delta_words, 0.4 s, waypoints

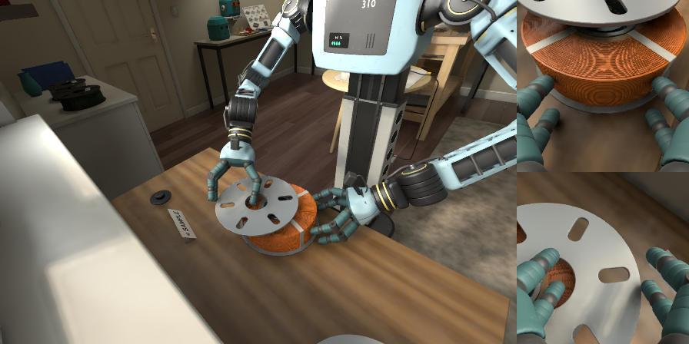R -96 384 412, -16 67 -72, -99 -16 7, 79, tips 19 -48 131, 19 48 131, -19 48 131, -19 -48 131. L 107 448 389, -83 54 16, 19 0 98, 89, tips 18 53 131, 19 -53 131, -19 -53 131, -19 53 131. Camera 478, -6 60 80, 100 9 0

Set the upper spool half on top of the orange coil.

R right 50 down 3 away 52 tipaway 0 open 1t500500500i500500500m500500500r500500499 L left 2 away 1 tipaway 0t500500500i500500500m500500500r500500500
